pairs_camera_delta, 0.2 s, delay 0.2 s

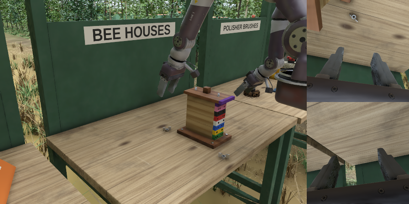R 452 -53 1320, -37 55 75, -82 19 -54, 76. L 50 -45 1056, -27 79 56, -69 25 -68, 55. Base. Camera 514, 0 -94 -34

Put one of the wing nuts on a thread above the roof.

R: position x=+0 y=+0 z=+0 | L: position x=+2 y=+35 z=+48 rotation rx=-12.2 ry=+7.3 rz=-10.3 grip=-1 | base forward=+0 left=+0 turn_left=+0.0
